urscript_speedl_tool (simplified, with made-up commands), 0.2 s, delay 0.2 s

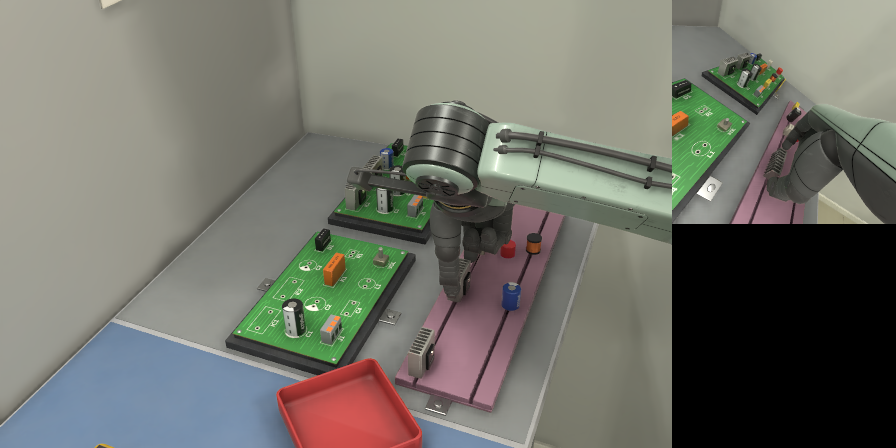R 118 551 707, 0 100 0, 45 0 89, 34, tips 19 20 148, 19 92 150, 8 53 90, -14 49 80. Base. Camera 603, -4 56 83, 100 7 0

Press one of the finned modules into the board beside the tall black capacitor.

speedl(in_tool([0.000, 0.000, 0.000, 0.00, 0.00, 0.00]), a=5)
rq_move(208)
set_thumb([0.001, 0.011, 0.000])
set_index([0.001, -0.021, 0.002])
set_middle([0.000, 0.000, 0.000])
set_ring([0.000, 0.000, 0.000])
set_base([0.000, 0.000, 0.00])
